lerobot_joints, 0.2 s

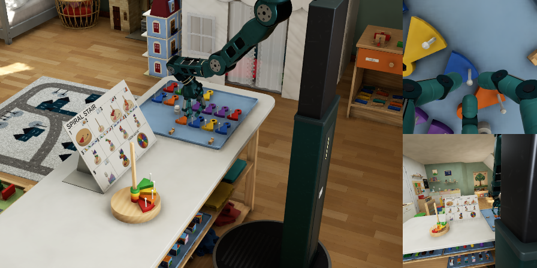R joints 14 33 45 -20 -113 -32, 463 -133 70, 0 1 -100, 96 27 0, 21, tips 0 -19 152, 16 10 152, -16 10 153. Torso joints 754. Base. Camera -529 1862 1327, 37 -77 -52, -90 -43 1
{"j1.pos": 14.4, "j2.pos": 33.3, "j3.pos": 45.2, "j4.pos": -20.2, "j5.pos": -113.4, "j6.pos": -32.3, "grip.pos": 14, "thumb_x.pos": 0.0, "thumb_y.pos": -18.9, "thumb_z.pos": 152.3, "index_x.pos": 16.5, "index_y.pos": 9.5, "index_z.pos": 152.5, "middle_x.pos": -16.5, "middle_y.pos": 9.5, "middle_z.pos": 152.6, "t1.pos": 754.3, "forward.pos": 0.0, "left.pos": 0.0, "turn_left.pos": 0.0}

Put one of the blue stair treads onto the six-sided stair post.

{"j1.pos": 14.3, "j2.pos": 33.3, "j3.pos": 45.3, "j4.pos": -20.2, "j5.pos": -113.4, "j6.pos": -32.4, "grip.pos": 15, "thumb_x.pos": 0.0, "thumb_y.pos": -18.2, "thumb_z.pos": 152.3, "index_x.pos": 17.2, "index_y.pos": 9.8, "index_z.pos": 152.1, "middle_x.pos": -16.4, "middle_y.pos": 9.4, "middle_z.pos": 152.6, "t1.pos": 754.3, "forward.pos": 0.0, "left.pos": 0.0, "turn_left.pos": 0.0}
